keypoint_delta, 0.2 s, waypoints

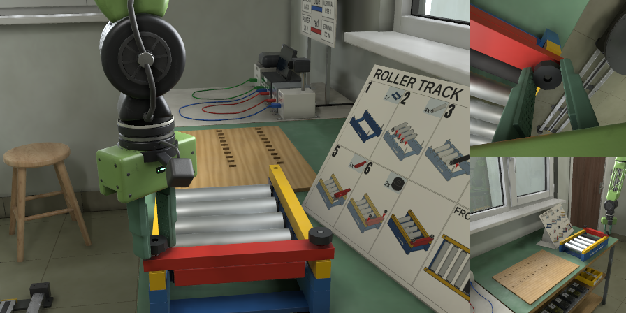R -104 324 593, 0 100 0, -68 0 -74, 29. Base. Camera 434, -1 32 95, 100 2 0

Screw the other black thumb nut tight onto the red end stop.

R500500500487500460513500539 B500500500
